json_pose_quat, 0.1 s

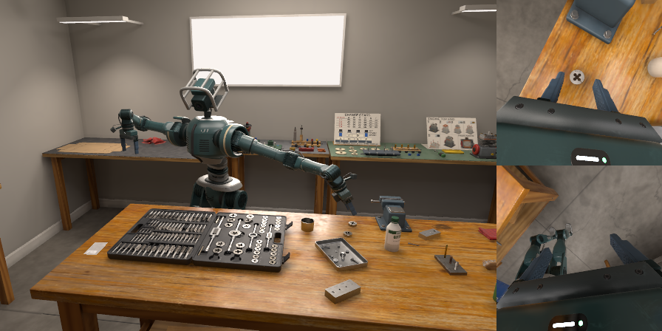R 301 -368 241, 0 1 -100, 0 -100 -1, 110. L 1 856 81, -34 36 -87, 73 69 0, 54. Base. Camera 1488 1392 756, -76 -58 -29, -60 80 -1
{"right": {"position": [0.301, -0.368, 0.241], "rotation": [0.004, -1.000, 0.000, 0.000], "gripper": 0.110}, "left": {"position": [0.001, 0.856, 0.081], "rotation": [0.234, -0.382, -0.888, -0.100], "gripper": 0.054}, "base": [0.000, 0.000, 0.000]}

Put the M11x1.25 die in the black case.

{"left": {"position": [-0.011, 0.865, 0.065], "rotation": [0.244, -0.378, -0.887, -0.103]}}
